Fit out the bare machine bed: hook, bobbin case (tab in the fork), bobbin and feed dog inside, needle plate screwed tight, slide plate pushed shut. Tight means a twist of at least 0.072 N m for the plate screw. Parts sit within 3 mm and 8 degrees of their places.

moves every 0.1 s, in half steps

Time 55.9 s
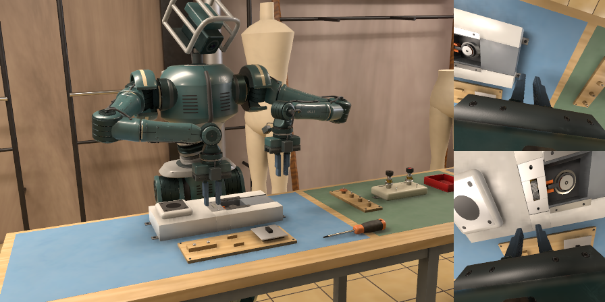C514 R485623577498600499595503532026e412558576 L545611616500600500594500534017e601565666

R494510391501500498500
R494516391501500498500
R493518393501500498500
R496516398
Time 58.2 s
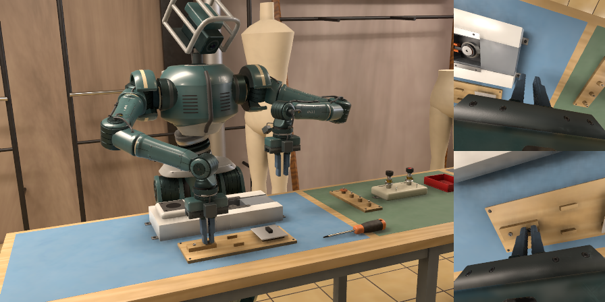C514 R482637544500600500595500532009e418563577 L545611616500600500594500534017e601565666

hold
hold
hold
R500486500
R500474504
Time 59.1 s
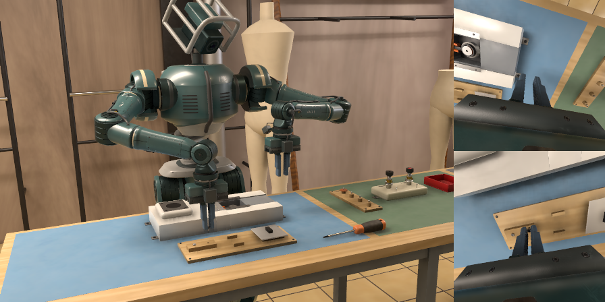C514 R483628552500600499595500532008e413559576 L545611616500600500594500534017e601565666

R499468600e472480500
R500474603
R500484607
R500494607
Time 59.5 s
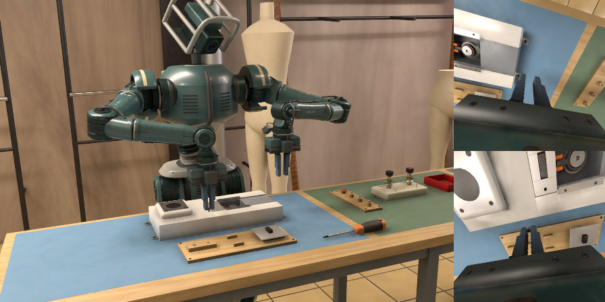C514 R483622573500600499595500532008e409556576 L545611616500600500594500534017e601565666

R499500606
R500502607
R501504605
R500506596
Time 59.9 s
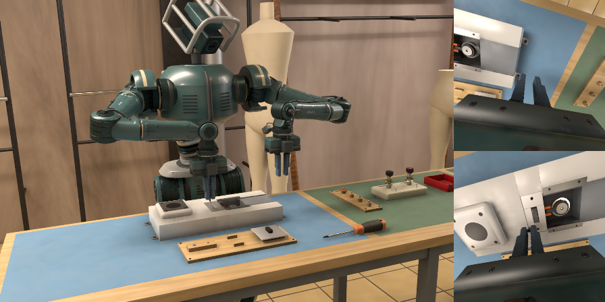C514 R483622592500600499595500532008e411559576 L545611616500600500594500534017e601565666

R499514570
R500518545
R500516522
R501510509
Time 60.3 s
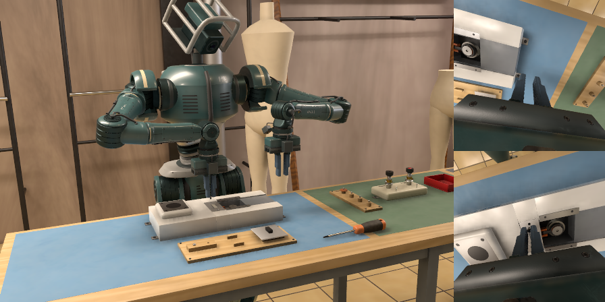C514 R483625606500600499595501532008e415562577 L545611616500600500594500534017e601565665

R501506503
hold
R500500500
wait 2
R500506500
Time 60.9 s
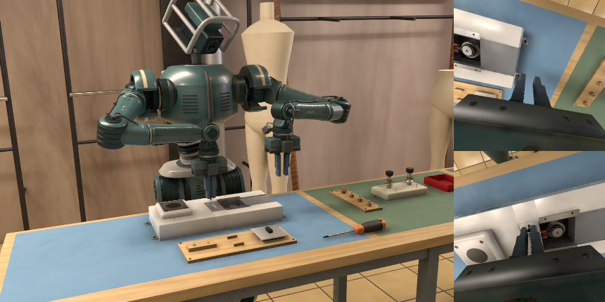C514 R483626606500600499595500532008e415563577 L545611616500600500594500534017e601565665

R500510500
R500514500
R500514500
R500510500
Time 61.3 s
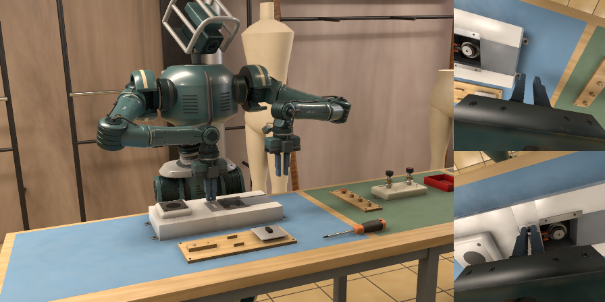C514 R483629606500600500595500532008e415564577 L545611616500600500594500534017e601565666

hold
hold
R500502500
R500504500500508500500
R500504500500548500500
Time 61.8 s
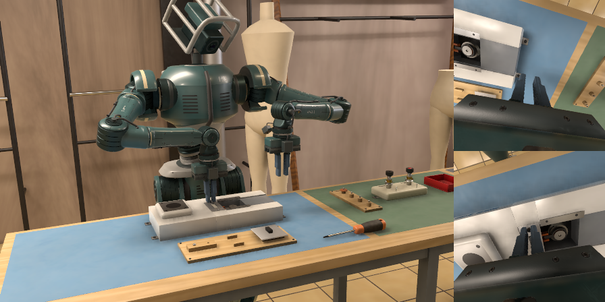C514 R483629606500600499595501531008e415564577 L545611616500600500594500534017e601565665

R500504500501592498500
R500504500501616498500
R500504500503622499500
R500504500503622499500
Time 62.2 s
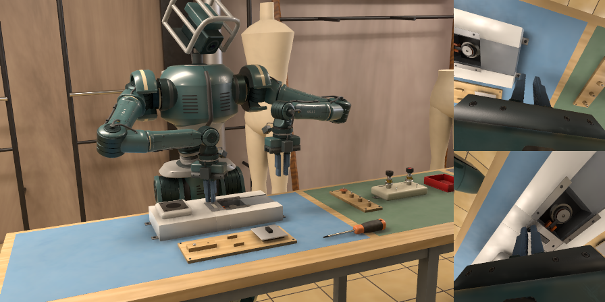C514 R483629606499600499595500468008e414570579 L545611616500600500594500534017e601565666

R500504500501622498500
R500504500500622500500
R500504500501622498500
R500504500501622498500
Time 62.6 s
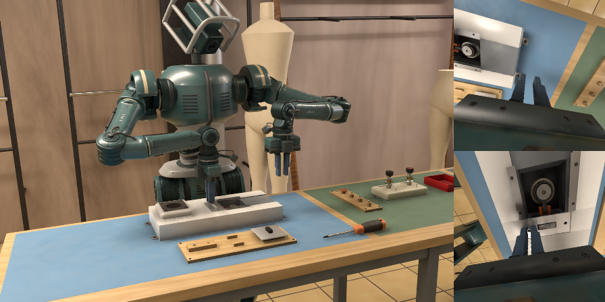C514 R483630606500600500527500404008e412576582 L545611616500600500594500534017e601565666

R500504500501622498500
R500504500500622500500
R500504500500622500500
R501504498503622499500
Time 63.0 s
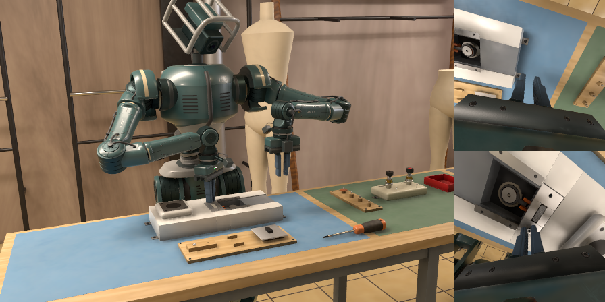C514 R483630607500600499444499417008e412584586 L545611616500600500594500534017e601565666

R501504498501622498500e500520513
R501504498500620500500e500506504
R501504498500622500500e501496498 L501500498
R501504498501622498500e500498500
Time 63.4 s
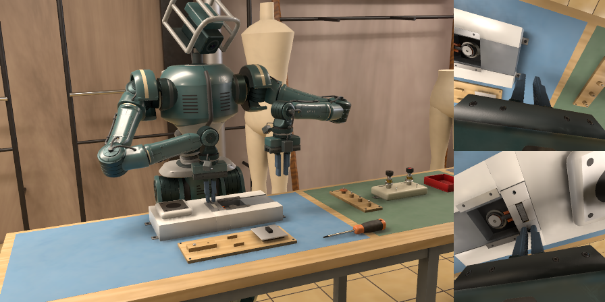C514 R483630607500600500401499490008e412586587 L545611616500600500594500534017e601565666

R501504498501622498500e499502502
R501504498501622498500
R501504498500614500500
R501500498500574500500
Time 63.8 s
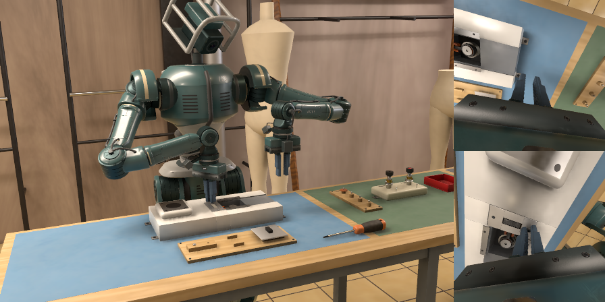C514 R483630607500600499420500560008e412589589 L545611616500600500594500534017e601565665

R501496498500530500500
hold
hold
hold
R501498498
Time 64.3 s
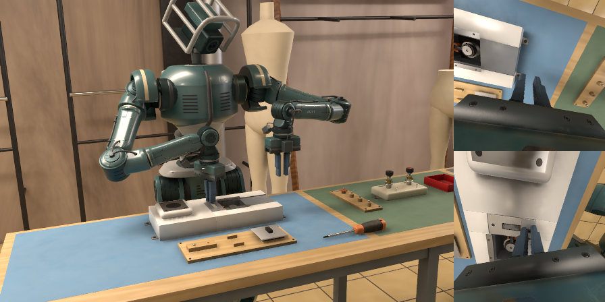C514 R483630607499600500436500577008e412590590 L545611616500600500594500534017e601565665

R501500498501500498510
R500500500501500498506
R499502502500500500500
hold
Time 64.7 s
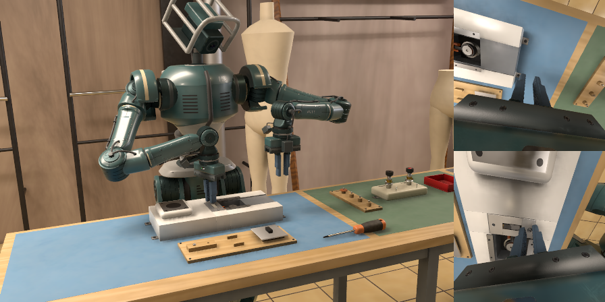C514 R483630607500600500436500577014e412590590 L545611616500600500594500534017e601565665

R500500500500492500500
R500500500500452500500
R500500500499408502500
R500500500499384502500
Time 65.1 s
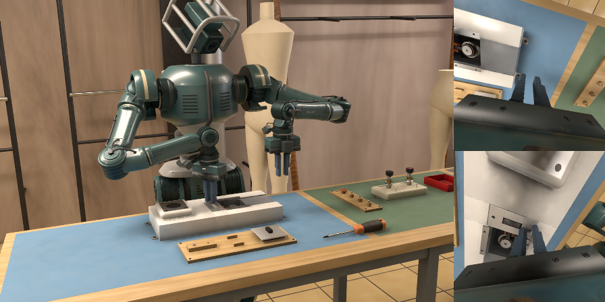C514 R483630607500600500414500551014e412588588 L545611616500600500594500534017e601565665

R500500500500380500500
R500500500500380500500
R498498499500380500500e502460477
R498498499498380499500
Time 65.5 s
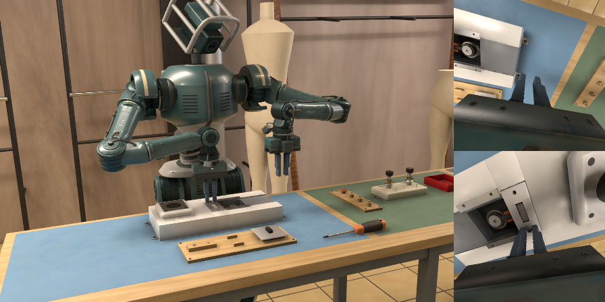C514 R483630607499600500405499468014e412580584 L545611616500600500594500534017e601565665

R500500500498380499500
R500500500499380502500
R500500500499378502500
R500500500500378500500
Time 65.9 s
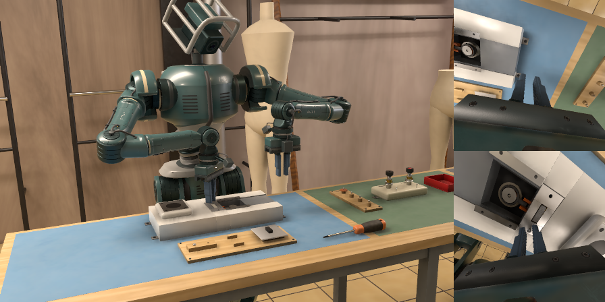C514 R483630607499600499463499407014e413573580 L545611616500600500594500534017e601565665

R500500500500378500500
R501500498500380500500
R502500501499380502500
R502500501499380502500e511462487
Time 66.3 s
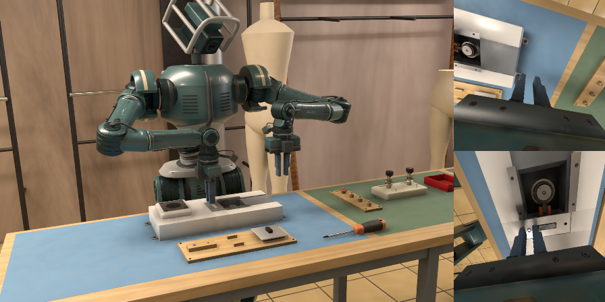C514 R483630607500600500548500412014e414567578 L545611616500600500594500534017e601565665

R500500500500380500500
R500500500500380500500
R500500500500380500500
R502498501500378500500
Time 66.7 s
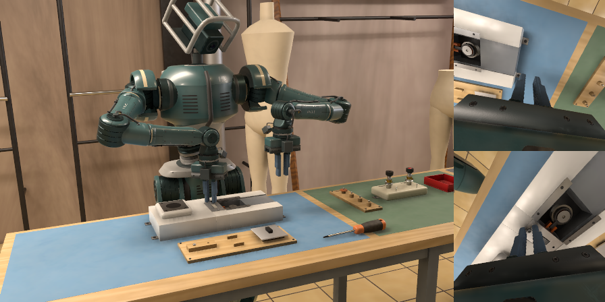C514 R483630606500600500598500480014e416560576 L545611616500600500594500534017e601565665

R499500502499378502500
R500500500500380500500
R500500500500380500500
R500500500500380500500
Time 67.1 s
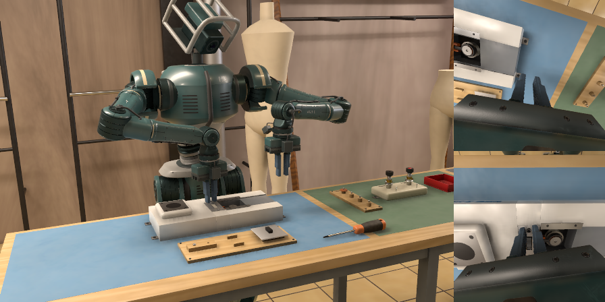C514 R483630606500600500579500562014e418555575 L545611616500600500594500534017e601565665

R500500500498378499500
R500500500497378501500
R499500502499388502486
R500500500499428502500
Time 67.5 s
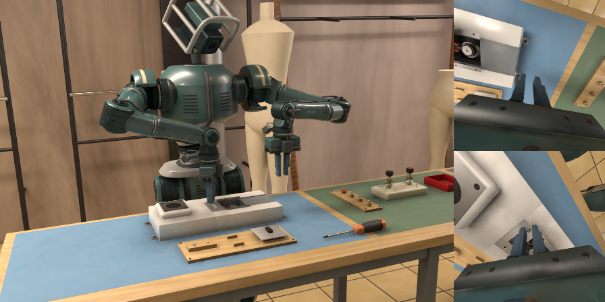C514 R483630606499600499505501600009e420550574 L545611616500600500594500534017e601565665

R501500503500472500500
hold
R501500503503508499500
R501500503503550499500e497506501
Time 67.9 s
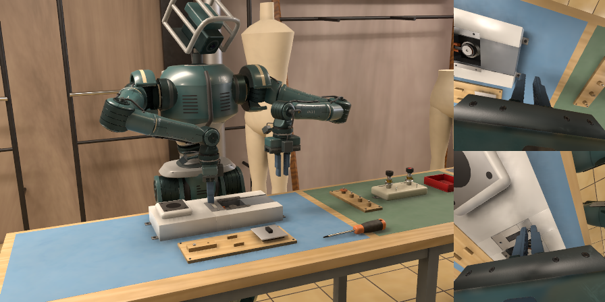C514 R483630606499600499494501600008e420550574 L545611616500600500594500534017e601565665

R501500503501596498500
R501500503501620498500
R501500503503626499500
R501500503503628499500
